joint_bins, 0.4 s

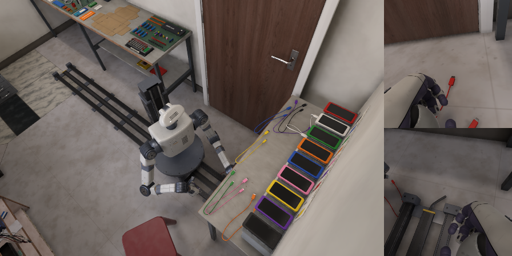R joints 14 27 -27 126 52 -96 54, 365 -64 300, -51 44 -74, 86 21 -46, 11, tips 17 29 107, 17 66 108, 6 43 74, -10 40 66, -22 39 60. L joints 5 15 -15 87 -23 -107 146, 425 369 91, 28 23 -93, 64 -77 0, 12, tips 17 -28 107, 18 -67 108, 6 -43 74, -10 -40 66, -22 -39 60. Torso joints 125. Base. Camera 973 -317 2104, -49 25 -84, 59 80 -10

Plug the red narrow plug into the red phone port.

128 128 128 128 128 128 128 30 128 128 128 128 128 128 128 128 128 128 128 128 128 128 128 156 107 139 67 119 142 154 33 128 128 128 128 128 128 128 128 128 128 128 128 128 128 128 128 128 128 128
